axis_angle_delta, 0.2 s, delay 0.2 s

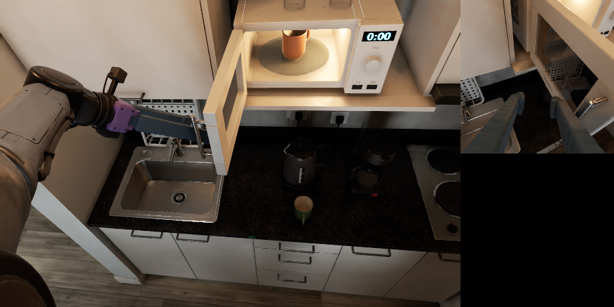R 587 25 659, 57 -35 -75, -52 -85 0, 62. Camera 5 -210 1273, 62 16 -77, 12 -99 -10

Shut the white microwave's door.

position: -1.0 -8.2 0.0; rotation: -0.63 0.12 -0.77 0.6
